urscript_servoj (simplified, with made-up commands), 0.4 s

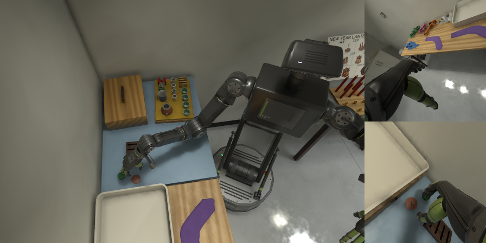R joints 25 21 30 83 0 -78 6, 497 -553 89, 0 0 -100, 76 -65 -1, 50, tips 15 14 124, 24 79 126, 6 79 126, -10 41 66, -21 39 59. L joints 47 69 -16 117 78 -91 17, 436 338 343, -1 1 -100, -96 29 1, 96, tips 15 12 123, 21 -106 124, 4 -106 125, -13 -107 122, -28 -104 102. Torso joints 461. Base. Camera 800 -146 1236, -50 -22 -84, -41 91 0
right: servoj([0.4370, 0.3693, 0.5192, 1.4423, 0.0086, -1.3627, 0.1125])
right: rq_move(122)
right: set_thumb([0.015, 0.014, 0.124])
right: set_index([0.024, 0.079, 0.126])
right: set_middle([0.006, 0.079, 0.126])
right: set_ring([-0.010, 0.041, 0.066])
right: set_little([-0.021, 0.039, 0.059])
left: servoj([0.8133, 1.2025, -0.2773, 2.0395, 1.3589, -1.5865, 0.3051])
left: rq_move(0)
left: set_thumb([0.015, 0.012, 0.123])
left: set_index([0.021, -0.106, 0.124])
left: set_middle([0.004, -0.106, 0.125])
left: set_ring([-0.013, -0.107, 0.122])
left: set_little([-0.028, -0.104, 0.102])
set_torso([0.461])
set_base([0.000, 0.000, 0.0000])

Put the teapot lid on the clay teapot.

right: servoj([0.4442, 0.3452, 0.5008, 1.3276, -0.0162, -1.2349, 0.1373])
right: rq_move(121)
right: set_thumb([0.015, 0.014, 0.125])
right: set_index([0.024, 0.080, 0.126])
left: servoj([0.8117, 1.2041, -0.2757, 2.0406, 1.3601, -1.5855, 0.3055])
set_base([0.000, 0.000, -0.0002])
